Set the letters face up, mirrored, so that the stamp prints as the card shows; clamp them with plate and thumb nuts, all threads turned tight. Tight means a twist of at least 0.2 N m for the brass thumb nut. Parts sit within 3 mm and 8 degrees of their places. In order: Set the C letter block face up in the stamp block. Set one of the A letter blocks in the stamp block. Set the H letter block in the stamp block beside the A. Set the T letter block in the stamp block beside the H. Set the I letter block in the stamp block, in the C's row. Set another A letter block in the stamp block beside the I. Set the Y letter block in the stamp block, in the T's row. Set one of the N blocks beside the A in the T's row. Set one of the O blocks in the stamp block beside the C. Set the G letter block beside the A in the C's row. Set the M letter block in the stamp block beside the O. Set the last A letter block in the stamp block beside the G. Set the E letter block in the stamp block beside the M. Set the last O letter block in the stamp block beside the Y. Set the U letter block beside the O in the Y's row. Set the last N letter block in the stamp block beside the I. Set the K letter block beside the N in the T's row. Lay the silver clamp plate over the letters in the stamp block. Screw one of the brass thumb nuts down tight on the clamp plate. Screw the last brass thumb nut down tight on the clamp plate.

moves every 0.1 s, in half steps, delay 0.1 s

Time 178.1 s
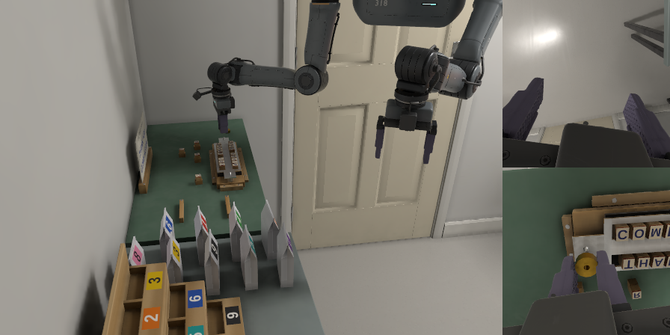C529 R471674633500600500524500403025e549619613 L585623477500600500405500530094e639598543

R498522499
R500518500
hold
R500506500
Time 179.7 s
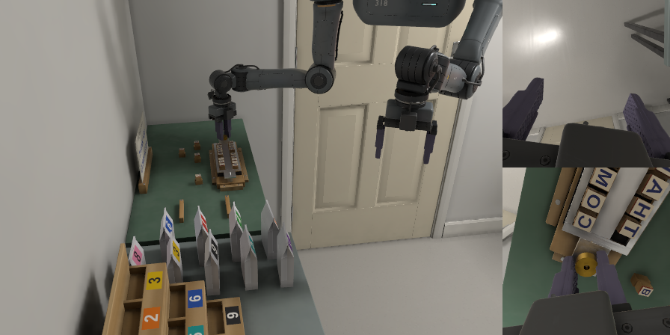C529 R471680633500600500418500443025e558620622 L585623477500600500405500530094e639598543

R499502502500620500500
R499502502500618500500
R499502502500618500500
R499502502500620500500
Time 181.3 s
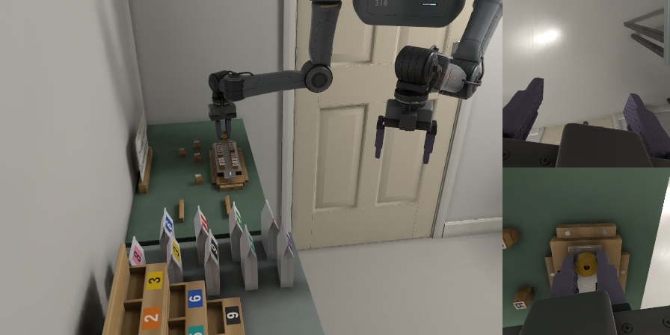C529 R471681633500600500599500517025e553620625 L585623477500600500405500530094e639598543

R498502499500618500500e487500494
R498502499500618500500e499500494
R500502500500618500500e502502494
R500502500500618500500e501502496
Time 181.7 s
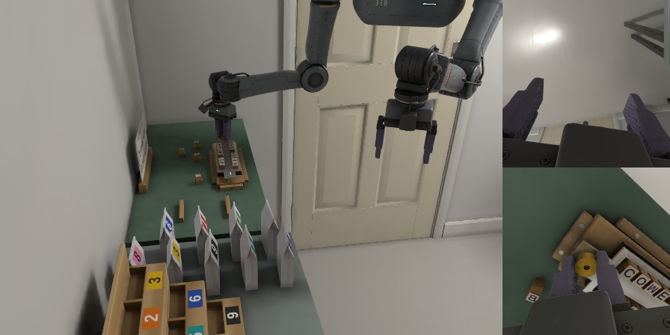C529 R471681633500600500575500434025e550619625 L585623477500600500405500530094e639598543

R500502500500618500500e502500494
R500502500500616500500e501500496
R500502500500606500500e498500496
R500502500500590500510e497500498
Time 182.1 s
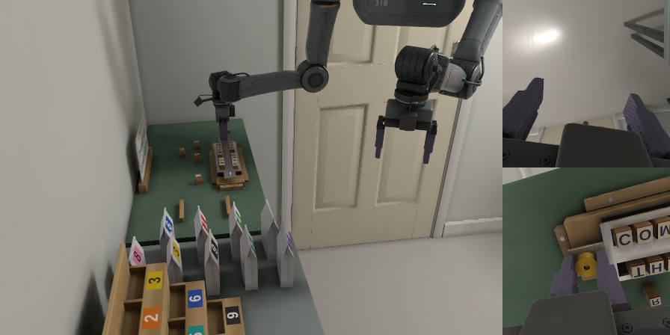C529 R471681633500600500496500400025e550619625 L585623477500600500405500530094e639598543

R500502500500552500508
R500502500500518500500
hold
hold
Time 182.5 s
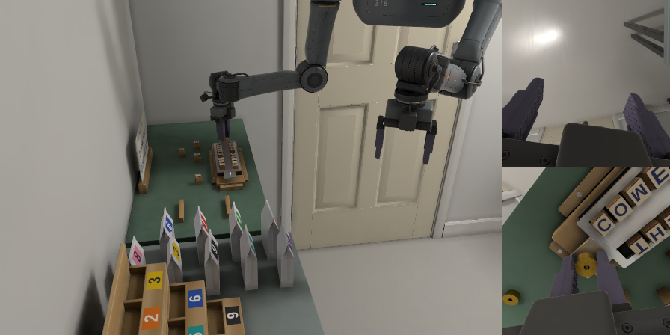C529 R471681633500600500454500411025e550620625 L585623477500600500405500530094e639598543

R498502499
hold
hold
hold
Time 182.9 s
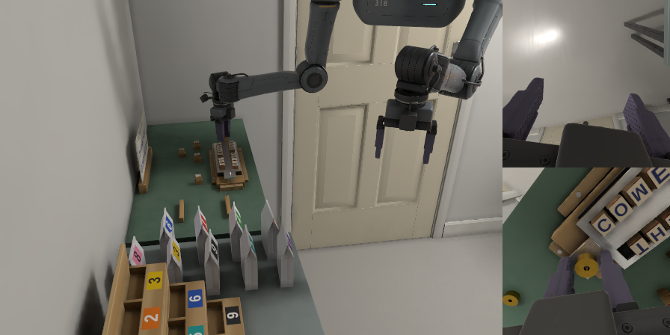C529 R471681633500600500454500411033e550620624 L585623477500600500405500530094e639598543

R500498500500454500500
R500498500500410500500
R502500501500390500500
R500502500500384500500
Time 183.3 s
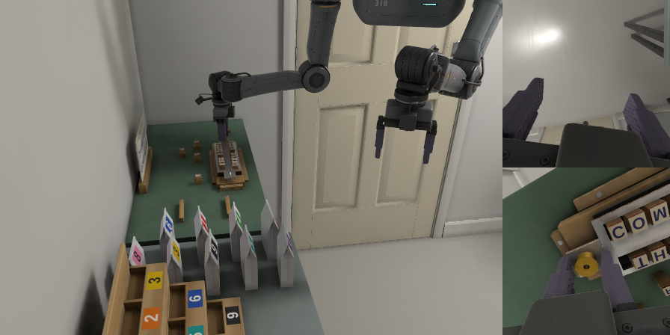C529 R471681633500600500497500400033e552620625 L585623477500600500405500530094e639598543

R498500499500384500500
R500500500499384502500
R500500500499384502500
R501500498500384500500
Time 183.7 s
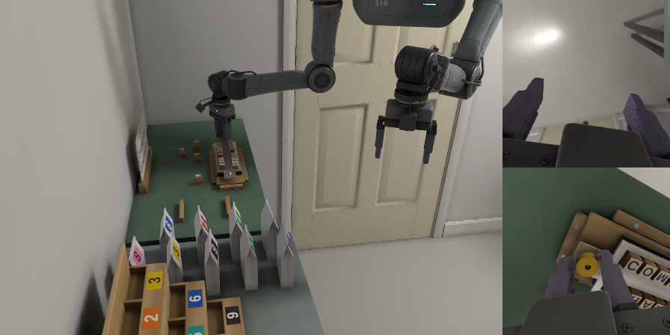C529 R471681633500600500576500435033e557620625 L585623477500600500405500530094e639598543

R500500500500382500500
R500500500500382500500
R501500498500384500500
R500500500498384499500
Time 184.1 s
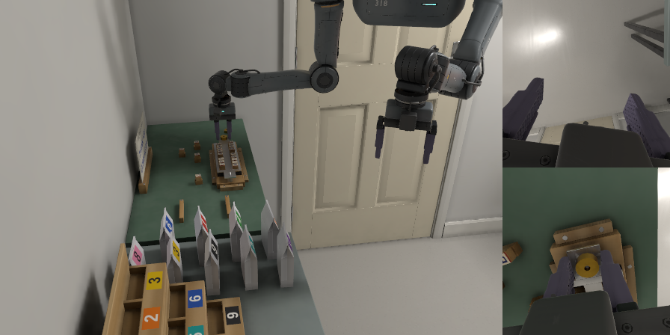C529 R471681633500600501598500519033e560620624 L585623477500600500405500530094e639598543

R500500500498384499500
R500500500499384502500
R500500500499384502500
R500500500500382500500
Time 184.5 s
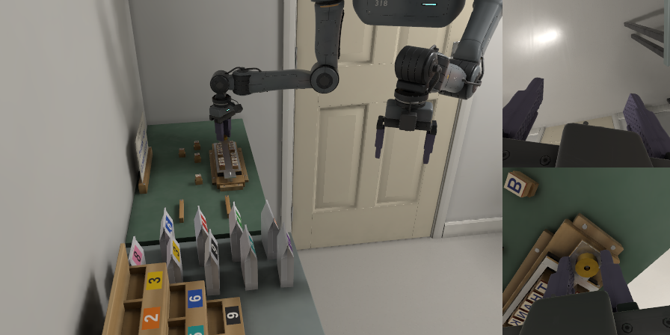C529 R471681633500600500547500588033e561620623 L585623477500600500405500530094e639598543

R498500499500382500500
R500500500500384500500e478500499
R500500500500384500500
R499500502500384500500
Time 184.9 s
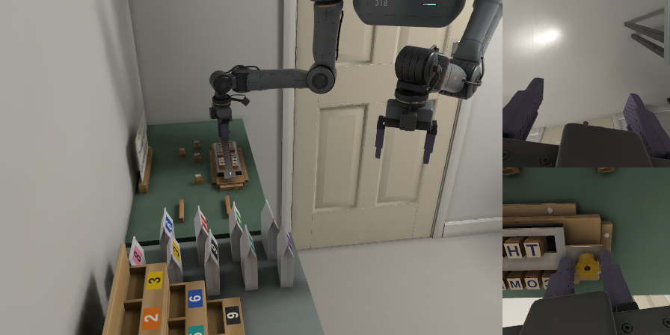C529 R471681633500600500461500592033e558620622 L585623477500600500405500530094e639598543

R500500500500384500500
R500500500501384498500
R500500500501382498500
R500500500500382500500e479498502
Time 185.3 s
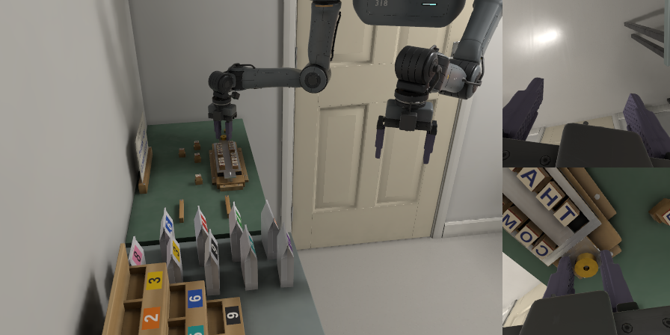C529 R471681633500600501404500527033e553620623 L585623477500600500405500530094e639598543

R500500500498384499500e490500497
R501500498498384499500e498500496
R501500498500384500500e500500500
R500500500500382500500e502502501
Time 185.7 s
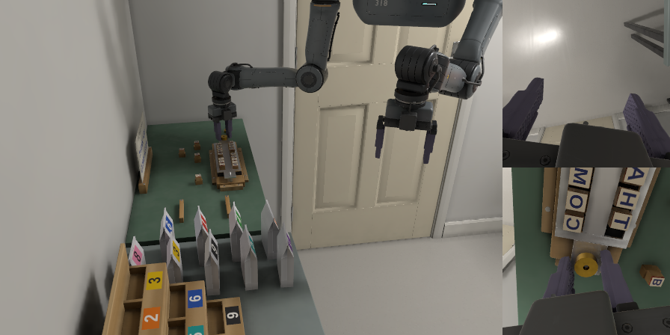C529 R471681633500600500419500442033e550619623 L585623477500600500405500530094e639598543

R499500502500382500500e500500500
R500500500500384500500e499500502
R500500500500396500500e500500503
R500500500500412500482
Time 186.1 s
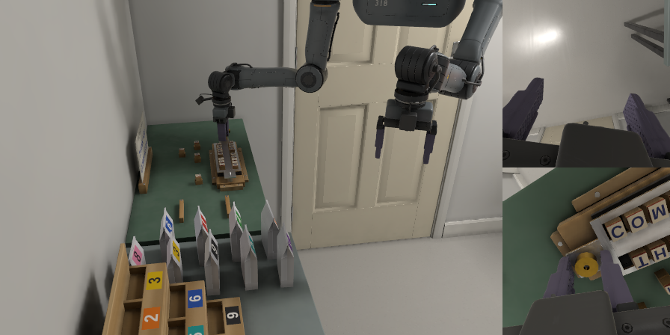C529 R471681633500600500483500401033e550620623 L585623477500600500405500530094e639598543

R500500500500448500500e499500502
hold
R501500498500498500500
hold
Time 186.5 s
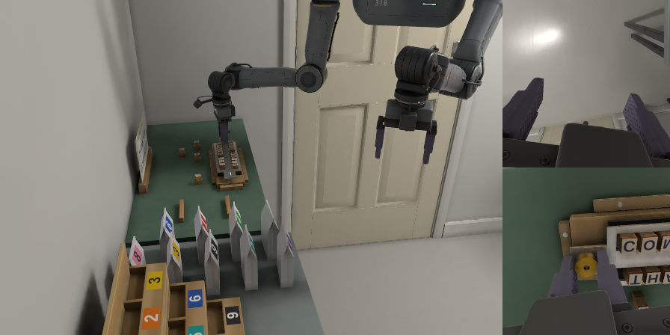C529 R471681633500600500525500403026e550619624 L585623477500600500405500530094e639598543

hold
hold
hold
R500500500500546500500
R500500500500590500500
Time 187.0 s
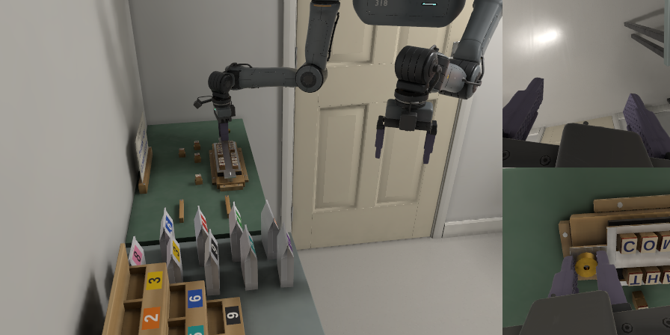C529 R471681633500600500525500403025e550619624 L585623477500600500405500530094e639598543

R500500500500610500500
R500500500500616500500
R500500500500618500500
R500500500500618500500
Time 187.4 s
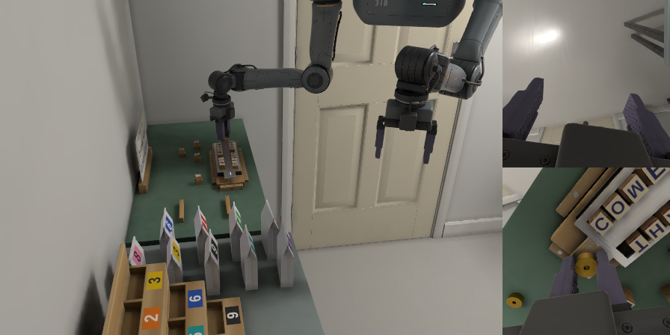C529 R471681633500600500441500419025e555620622 L585623477500600500405500530094e639598543

R500500500500616500500
R498500499500616500500
R498500499500618500500
R498500499500618500500
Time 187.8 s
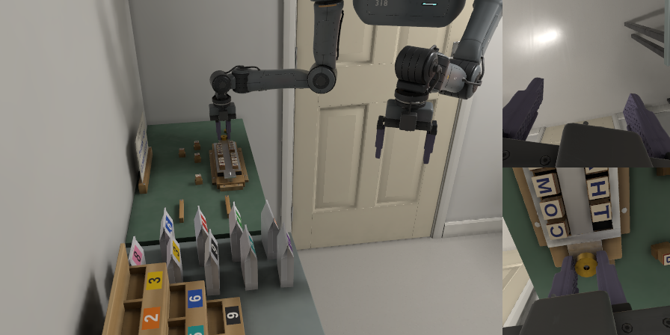C529 R471681633500600500401500485025e559620622 L585623477500600500405500530094e639598543

R498500499500616500500
R498500499500616500500
R498500499500616500500
R498500499500616500500
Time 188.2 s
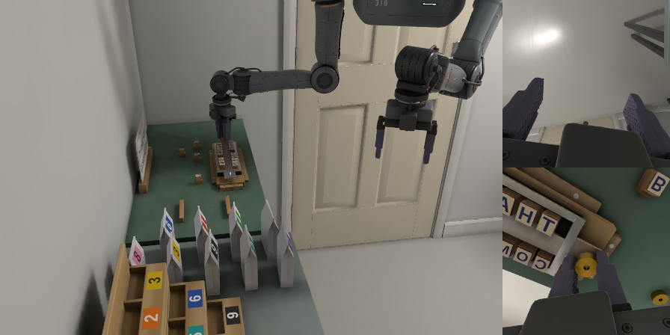C529 R471681633500600500426500568025e561620622 L585623477500600500405500530094e639598543

R498500499500616500500
R498500499500618500500
R498500499500618500500
R498500499500616500500
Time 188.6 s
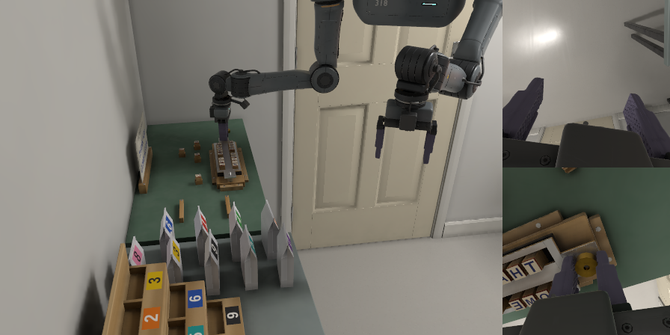C529 R471681633500600500518500598025e560620623 L585623477500600500405500530094e639598543

R498500499500616500500
R497500500500616500500
R497500500500616500500
R497500500500616500500
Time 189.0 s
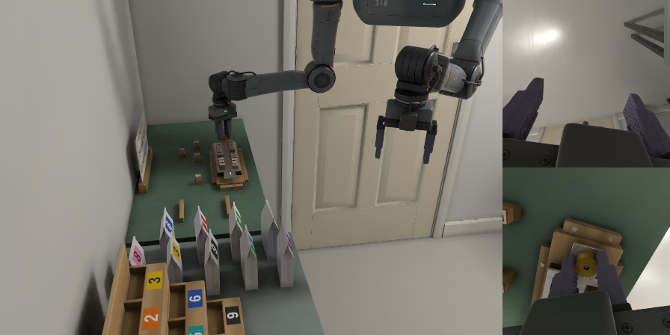C529 R471681633500600500588500548025e556620624 L585623477500600500405500530094e639598543

R500500500500618500500
R500500500500618500500
R498500499500616500500e482500497
R497500500500616500500e496500499
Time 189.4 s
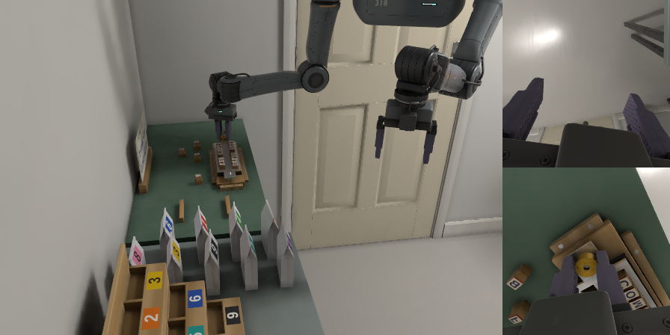C529 R471681633500600500596500471025e551620624 L585623477500600500405500530094e639598543

R500500500500616500500e501500498
R500500500500618500500e498500499
R500500500500618500500e501502498
R500500500500616500500e500502500
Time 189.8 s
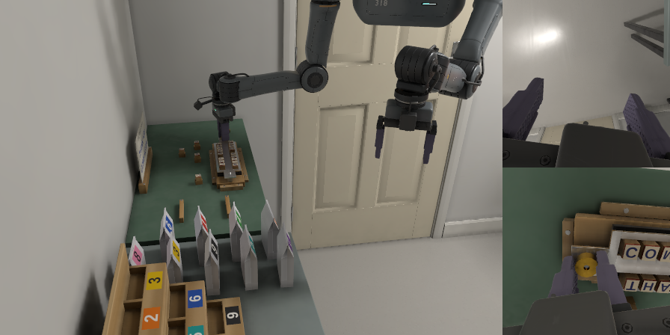C529 R471681633500600500538500408025e550619624 L585623477500600500405500530094e639598543

R500500500500606500500e500500500
R498500499500588500510
R498500499500552500508
hold
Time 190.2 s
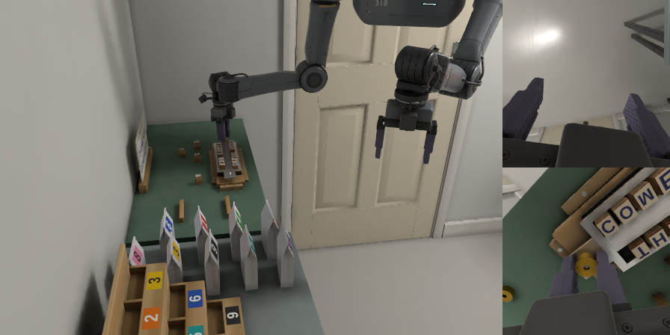C529 R471681633500600500457500410025e549619624 L585623477500600500405500530094e639598543

hold
hold
R500500500500500500500
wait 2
R500500500500456500500
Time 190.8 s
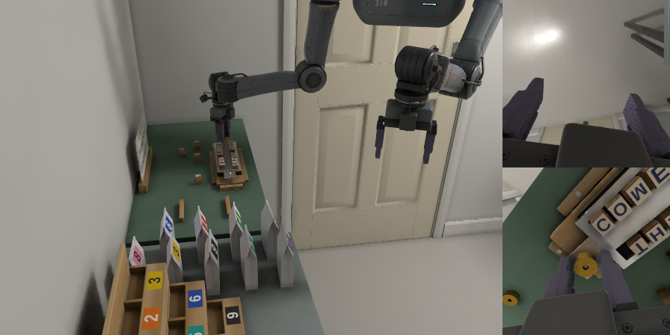C529 R470681633500600500455500411033e548619624 L585623477500600500405500530094e639598543

R502500501500410500500
R502500501500390500500
R500500500500386500500
R500500500499384502500
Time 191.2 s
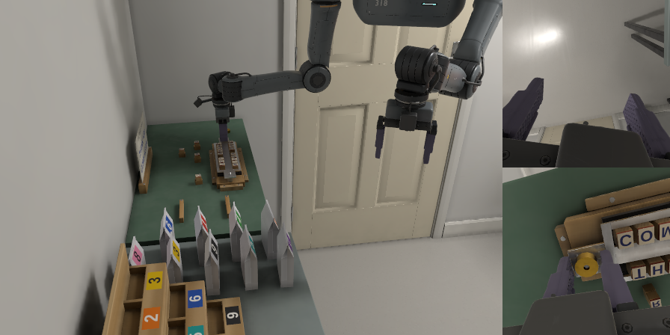C529 R471681633501600500508500400033e552620625 L585623477500600500405500530094e639598543

R500500500499384502500
R501500498500382500500
R500500500500382500500
R500500500499384502500
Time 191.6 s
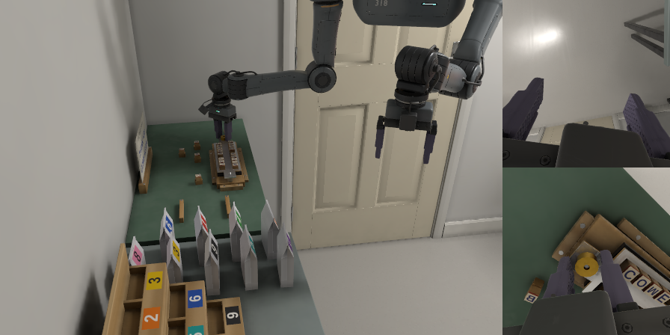C529 R471681633501600501589500454033e557620624 L585623477500600500405500530094e639598543

R500500500499384502500
R500500500500384500500
R500500500500384500500
R498500499500382500500
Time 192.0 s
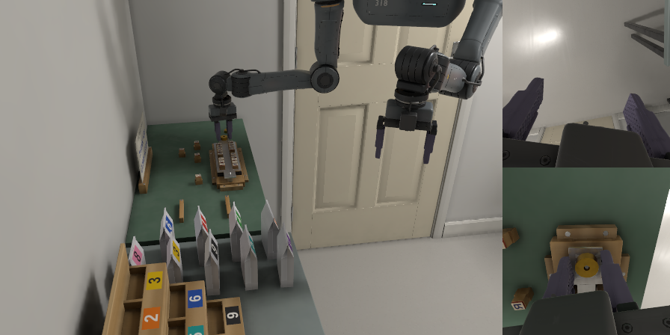C529 R471681633500600500592500540033e560620623 L585623477500600500405500530094e639598543

R500500500500384500500
R500500500500384500500
R500500500500384500500
R500500500500382500500
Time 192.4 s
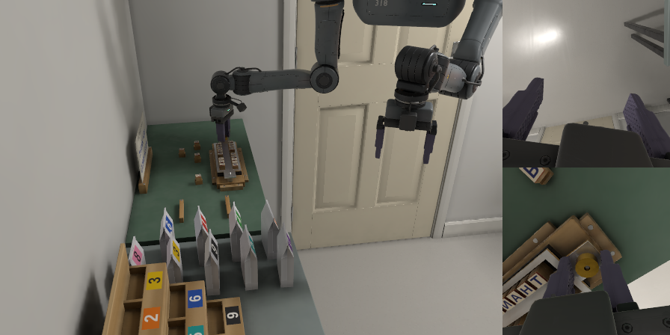C529 R471681633500600500537500593033e561620623 L585623477500600500405500530094e639598543

R500500500500382500500
R498500499500384500500e475500497
R498500499498384499500
R500498500500384500500
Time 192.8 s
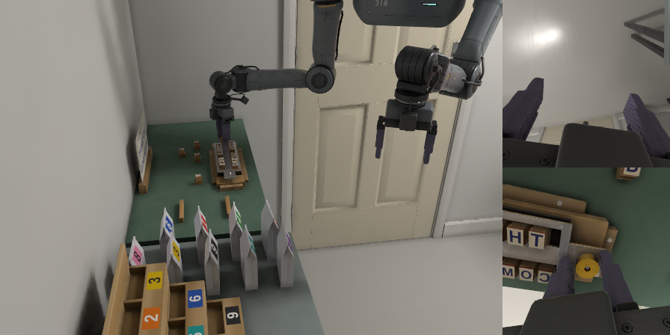C529 R471681633500600500441500581033e558620623 L585623477500600500405500530094e639598543

R500500500500384500500
R502502501501382498500
R500500500500384500500
R500500500500384500500e487498501
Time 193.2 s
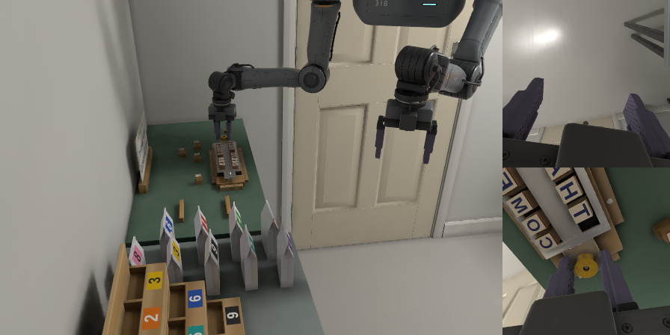C529 R471681633500600500400500504033e552620624 L585623477500600500405500530094e639598543

R500500500500384500500e497500498
R501500498500382500500e498498496
R500500500500382500500e501498498
R500500500500384500500e501500498
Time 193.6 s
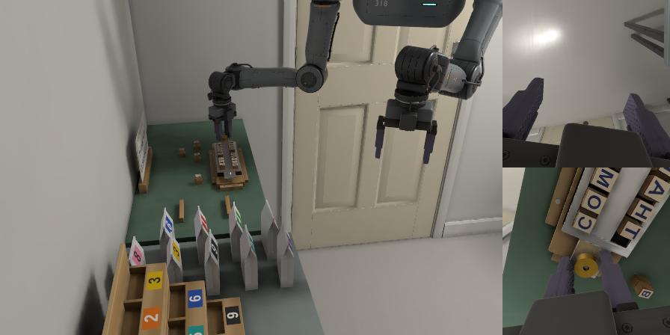C529 R471681633500600500434500425033e550620624 L585623477500600500405500530094e639598543

R501500498500384500500e500500500
R500500500500394500500e499500502
R500500500500412500482
R500500500500448500500e497500500
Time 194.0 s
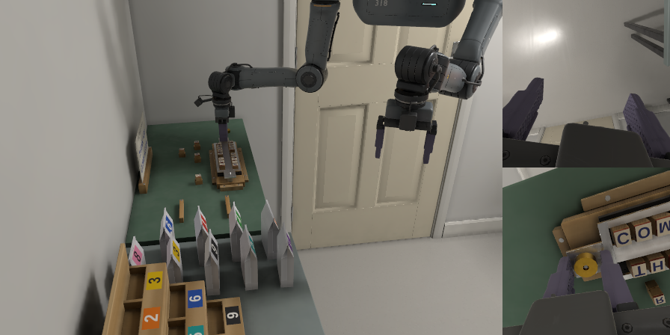C529 R471681633500600500502500400033e550619624 L585623477500600500405500530094e639598543

hold
R500500500500498500500
hold
hold
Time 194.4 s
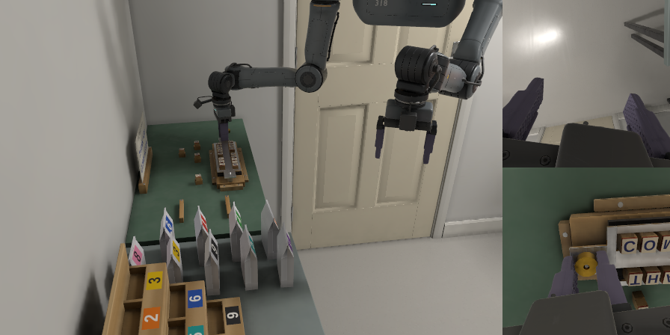C529 R471681633500600500525500403025e550619624 L585623477500600500405500530094e639598543

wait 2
R500500500500546500500
R500500500500590500500
R501500498500610500500
R501500498500616500500
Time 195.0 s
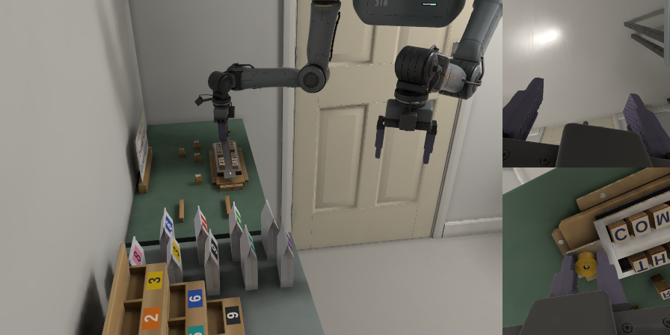C529 R471681633500600500492500400025e552620623 L585623477500600500405500530094e639598543

R501500498500618500500
R501500498500618500500
R501500498500618500500
R500500497500618500500
